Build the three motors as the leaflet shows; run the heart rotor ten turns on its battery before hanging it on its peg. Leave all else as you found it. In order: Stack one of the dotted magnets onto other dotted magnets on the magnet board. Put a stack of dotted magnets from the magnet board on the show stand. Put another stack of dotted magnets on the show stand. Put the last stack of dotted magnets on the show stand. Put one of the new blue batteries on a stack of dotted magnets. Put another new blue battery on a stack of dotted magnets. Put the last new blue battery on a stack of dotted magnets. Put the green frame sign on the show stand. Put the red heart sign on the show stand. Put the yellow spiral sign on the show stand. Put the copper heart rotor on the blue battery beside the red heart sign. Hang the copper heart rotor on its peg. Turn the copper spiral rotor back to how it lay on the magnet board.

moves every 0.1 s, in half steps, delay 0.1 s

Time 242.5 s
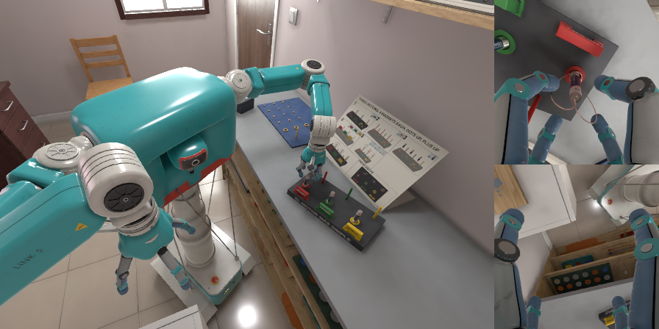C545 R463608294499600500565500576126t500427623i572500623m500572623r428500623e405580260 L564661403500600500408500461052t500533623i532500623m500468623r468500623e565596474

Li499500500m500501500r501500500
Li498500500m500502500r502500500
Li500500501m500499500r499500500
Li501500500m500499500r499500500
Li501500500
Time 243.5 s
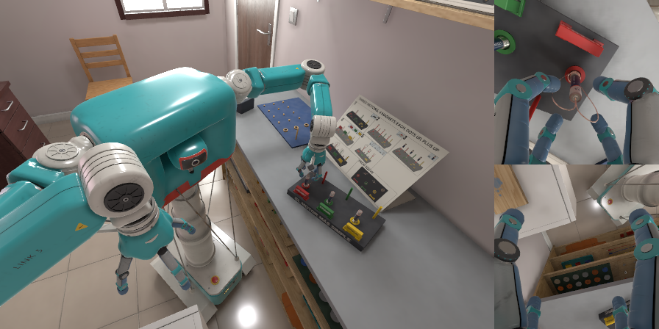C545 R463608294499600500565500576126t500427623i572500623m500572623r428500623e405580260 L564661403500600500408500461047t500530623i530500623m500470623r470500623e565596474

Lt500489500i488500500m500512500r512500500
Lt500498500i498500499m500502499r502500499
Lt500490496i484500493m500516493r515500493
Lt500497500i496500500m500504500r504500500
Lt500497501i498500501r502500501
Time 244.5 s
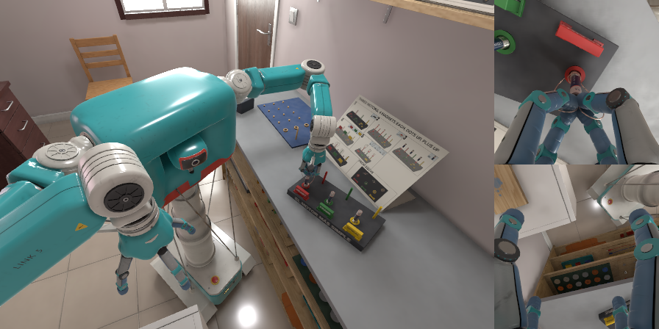C545 R463608294499600500565500576126t500427623i572500623m500572623r428500623e405580260 L564661403500600500408500461000t500507618i504500617m500495618r494500618e565596474

Lt500510506i513500507m500489506r489500506
Lt500510506i511500506r488500507
Lt500512505i512500505m500489504r486500506
Lt500503501i505500502r495500502
Lt500499499m500498500r501500499
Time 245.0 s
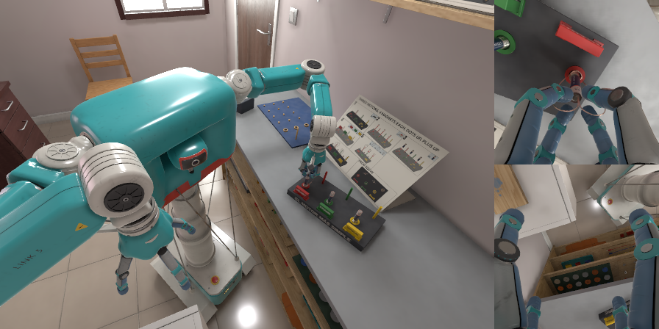C545 R463608294499600500565500576126t500427623i572500623m500572623r428500623e405580260 L564661403500600500408500461019t500518625i515500623m500486623r482500625e565596474

Lt500492499i496500500m500504501r508500499
Lt500493499i495500500m500504500r507500499
Lt500494499i494500499m500505500r506500499
Lm500504498r504500498
Lr503500499
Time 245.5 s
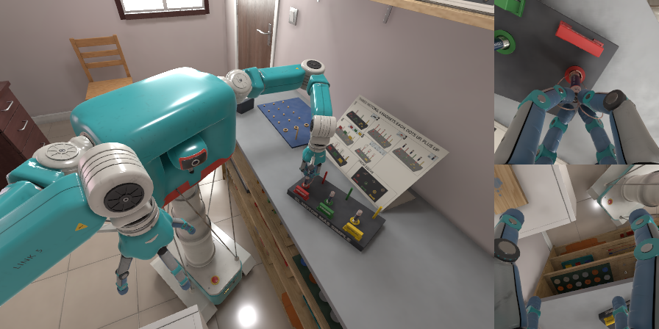C545 R463608294499600500565500576126t500427623i572500623m500572623r428500623e405580260 L564661403500600500408500461009t500510623i511500623m500488623r489500623e565596474

Lm500501499
Li498500499m500501500
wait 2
Lt500499500m500501500
hold
Lr501500500
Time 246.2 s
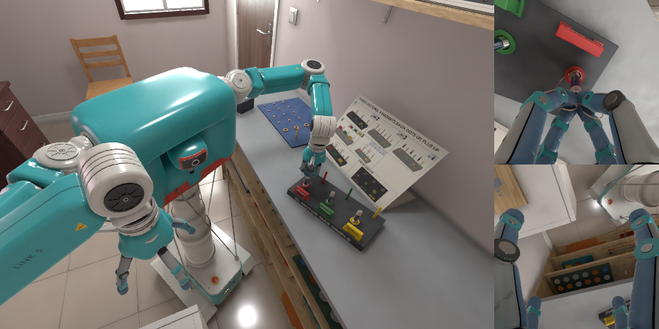C545 R463608294499600500565500576126t500427623i572500623m500572623r428500623e405580260 L564661403500600500408500461005t500509623i509500622m500491622r491500623e565596474

hold
hold
L499490503
L499482504
L499474504r501500499
L499474503
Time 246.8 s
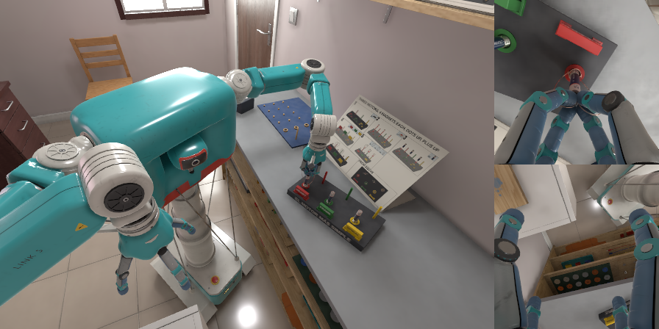C545 R463608294499600500565500576126t500427623i572500623m500572623r428500623e405580260 L564659403500600500408500461005t500509623i509500622m500491622r491500623e565595474

L498482501
hold
hold
hold
L501496497
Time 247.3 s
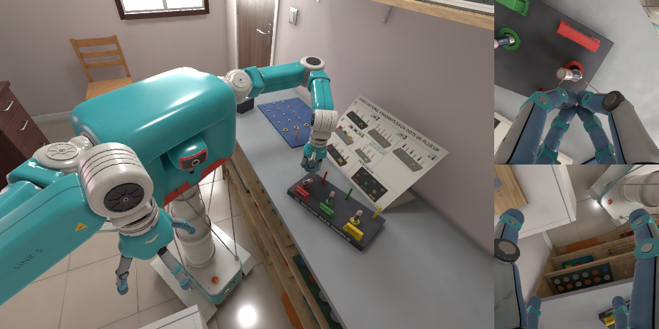C545 R463608294499600500565500576126t500427623i572500623m500572623r428500623e405580260 L564656403500600500408500461005t500509623i509500622m500491623r492500622e565594474

L502496493
L503496490
L504498492
L502498493
L501496491
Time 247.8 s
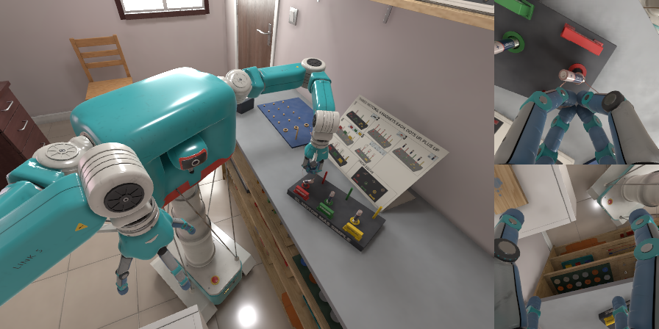C545 R463608294499600500565500576126t500427623i572500623m500572623r428500623e405580260 L564656401500600500408500461005t500509623i509500622m500491623r492500622e566594473

hold
hold
hold
hold
hold
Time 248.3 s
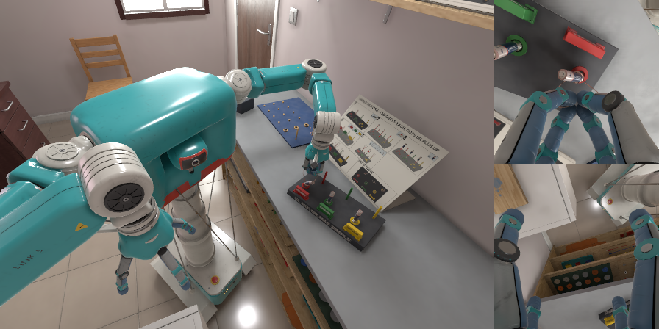C545 R463608294499600500565500576126t500427623i572500623m500572623r428500623e405580260 L565656400500600500408500461005t500509623i509500622m500491623r492500622e566595472

hold
hold
hold
hold
hold
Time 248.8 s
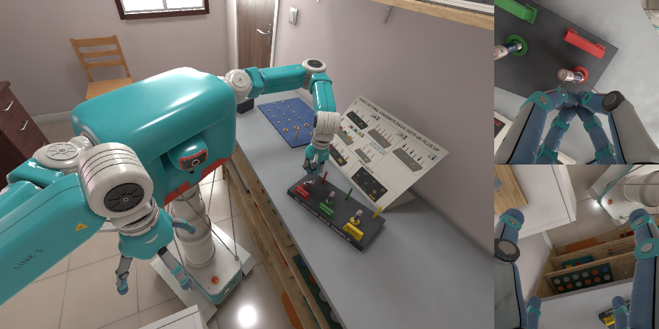C545 R463608294499600500565500576126t500427623i572500623m500572623r428500623e405580260 L565656400500600500408500461005t500509623i509500622m500491623r492500622e566595472

hold
hold
hold
hold
hold
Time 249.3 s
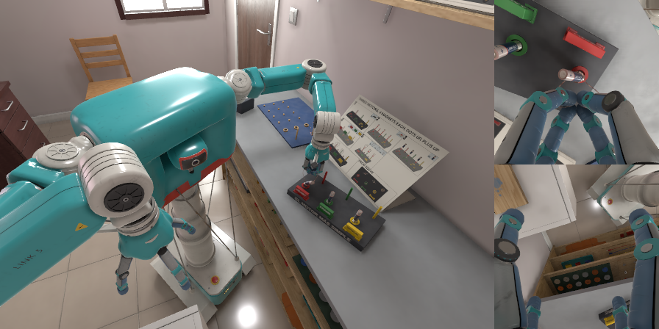C545 R463608294499600500565500576126t500427623i572500623m500572623r428500623e405580260 L565656400500600500408500461005t500509623i509500622m500491623r492500622e566595472

hold
hold
hold
hold
hold
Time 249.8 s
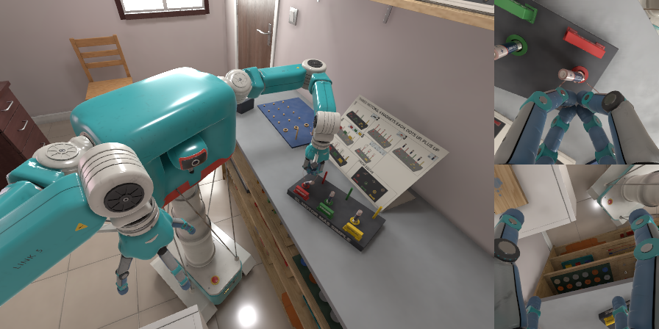C545 R463608294499600500565500576126t500427623i572500623m500572623r428500623e405580260 L565656400500600500408500461005t500509623i509500622m500491623r492500622e566595472

hold
L499498498
hold
L499498496
L499498496
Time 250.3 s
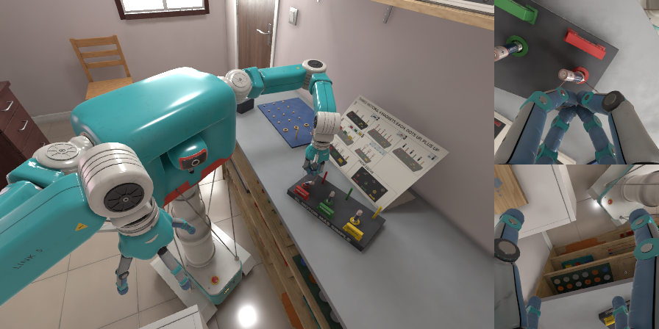C545 R463608294499600500565500576126t500427623i572500623m500572623r428500623e405580260 L565656400500600500408500461005t500509623i509500622m500491623r492500622e566595471

hold
L500500500
L498502501
hold
hold
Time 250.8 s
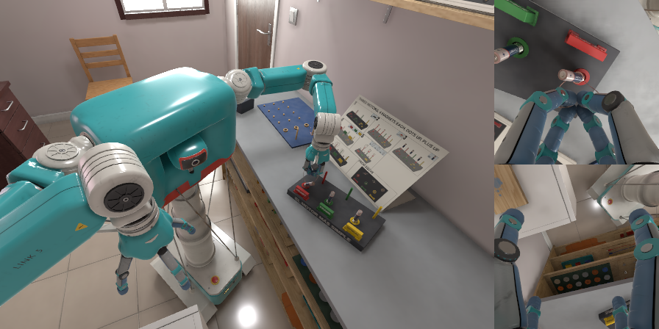C545 R463608294499600500565500576126t500427623i572500623m500572623r428500623e405580260 L565656399500600500408500461005t500509623i509500622m500491623r492500622e567596471

hold
L498498507495500498500r501500500
L496498512492500496500
L493498515490498497500
L493498515490498497500
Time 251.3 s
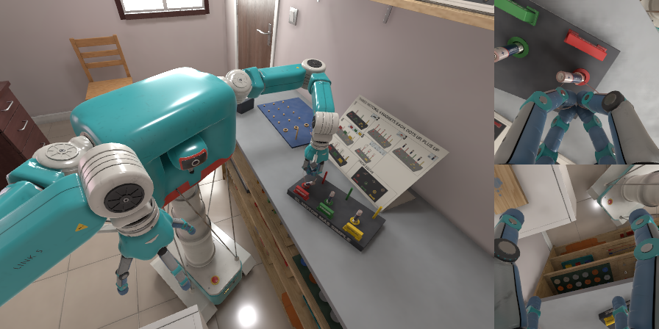C545 R463608294499600500565500576126t500427623i572500623m500572623r428500623e405580260 L565656400501600497408500461005t500509623i509500622m500491623r492500622e566595473

L496498512492500496500
L496498508
hold
hold
L498498505497500499500
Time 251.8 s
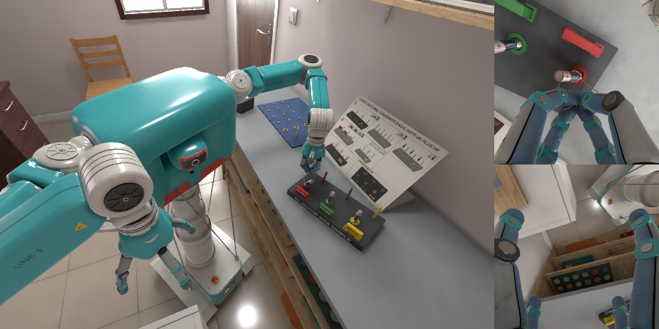C545 R463608294499600500565500576126t500427623i572500623m500572623r428500623e405580260 L563657403503600492408500461005t500509623i509500622m500491623r492500623e563593478

L494498513492500496500
L493498515490500495500
L494500513490500495500
L494500513492500496500
L494500513492500496500i500500501m500501501r499500501
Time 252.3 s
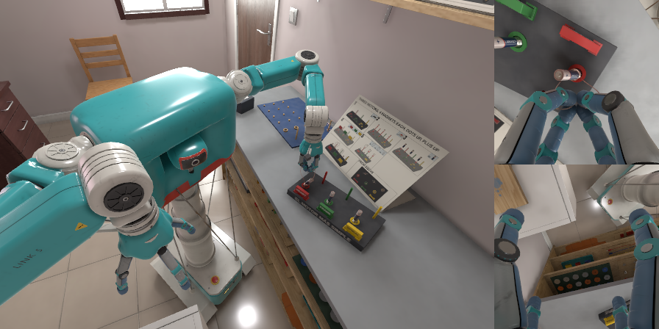C545 R462608294499600500565500576126t500427623i572500623m500572623r428500623e405580260 L562657405506599486408500461005t500509623i509500622m500491623r492500623e560590483

L494502513492500496500t500499500i499500500m500501500r501500500
L494502513492500496500
L494502513490500497500t500498499m500502499r502500499
L494500513490500497500r502500499
hold
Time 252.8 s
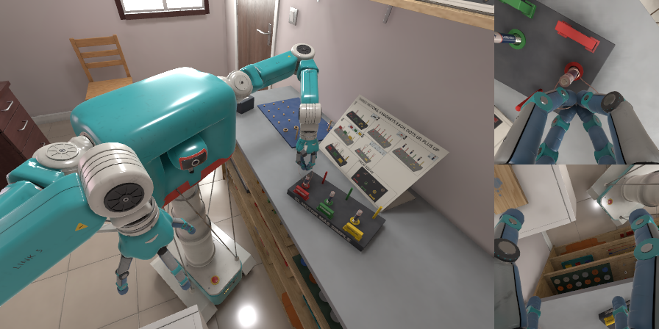C545 R463608294499600500565500576126t500427623i572500623m500572623r428500623e405580260 L561658408510597478408500461004t500508623i509500623m500491623r492500623e556586489

L499498503499500498500t500499500
hold
hold
L498494501
L498492501
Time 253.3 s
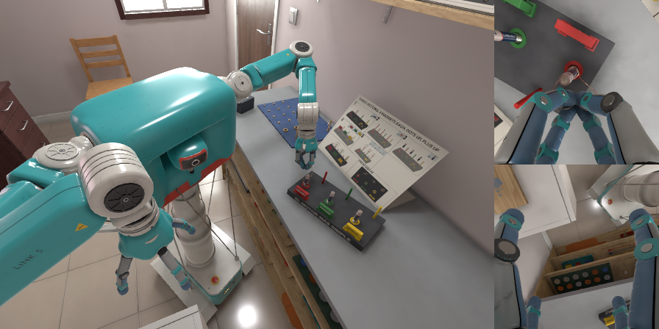C545 R463608294499600500565500576126t500427623i572500623m500572623r428500623e405580260 L561658409511597476408501461003t500508623i509500623m500491623r492500623e555585490

L499488503
L499486503
L499486498503500501500r501500500
L502488493506500504500m500501500
L504490488510500505500
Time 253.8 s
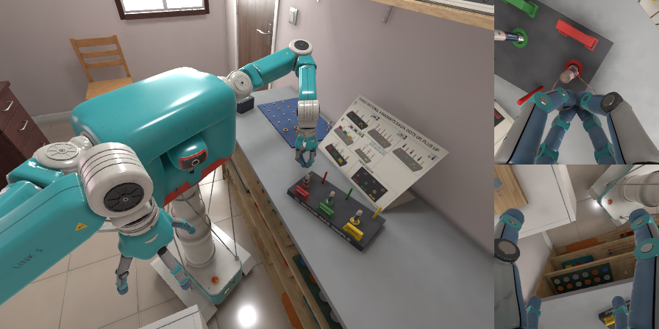C545 R462608294500600500565500576126t500427623i572500623m500572623r428500623e405580260 L560656409511597477408501461003t500508623i509500623m500491623r492500623e555584490

L506490487513500506500
L505490485515500505500
L505490485515500505500
L505492485515500507500
L504494486515500507500
